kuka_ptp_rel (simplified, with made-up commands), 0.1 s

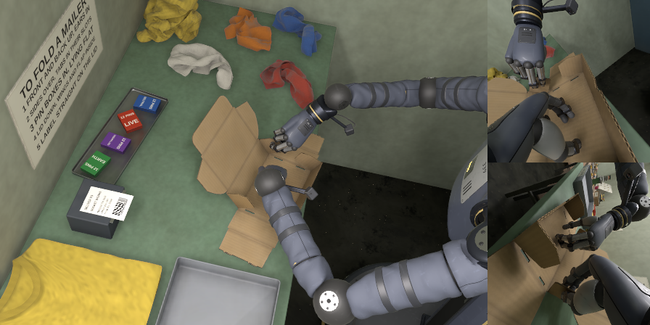R joints 32 34 -42 101 52 -50 -61, 586 -106 58, 65 -2 -76, 4 100 1, 0, tips 14 40 123, 23 51 125, 5 52 125, -10 42 56, -22 41 51. L joints 50 25 -59 82 75 -65 -39, 538 31 18, 0 0 -100, -16 99 0, 36, tips 15 -21 124, 24 -73 125, 6 -72 125, -10 -40 66, -21 -39 60. Torso joints 690. Base. Camera 397 848 1246, 17 -58 -80, -92 -38 7

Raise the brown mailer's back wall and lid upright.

R: PTP_REL {A1 -1.37, A2 0.39, A3 0.00, A4 0.99, A5 -1.50, A6 1.12, A7 0.35}
L: GRIP(42.1)
L: SET_index({index_x -1.3, index_y 0.4, index_z -0.6})
